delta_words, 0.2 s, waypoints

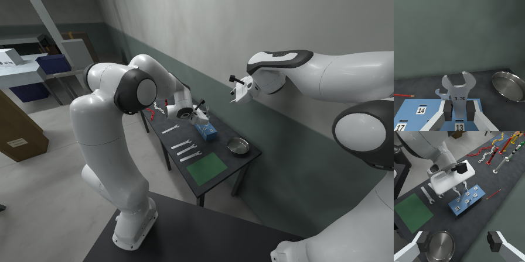R 206 376 698, -66 72 22, 20 -11 97, 80. L 62 540 759, 85 34 40, 43 0 -90, 19. Camera 741, 0 68 74, 100 0 0

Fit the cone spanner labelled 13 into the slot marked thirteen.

R right 0 L left 1 down 16 near 1 tipaway 0 close 19
